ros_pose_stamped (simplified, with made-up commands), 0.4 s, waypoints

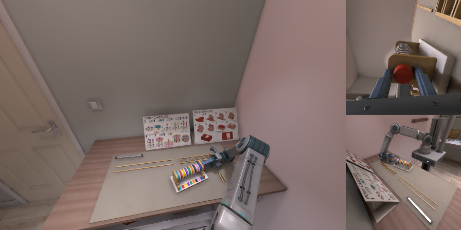R 454 -146 83, -23 97 0, 19 4 -98, 42. Base. Camera 12 134 739, 85 -16 -50, -18 -98 0
pose: {position: {x: 0.4536, y: -0.1456, z: 0.0825}, orientation: {x: -0.693, y: -0.147, z: 0.013, w: 0.706}}
gripper: {position: 0.0421}
base: {forward: 0.0000, left: 0.0000, turn_left: 0.000}

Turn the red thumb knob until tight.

pose: {position: {x: 0.4544, y: -0.1460, z: 0.0831}, orientation: {x: -0.571, y: -0.418, z: -0.279, w: 0.649}}
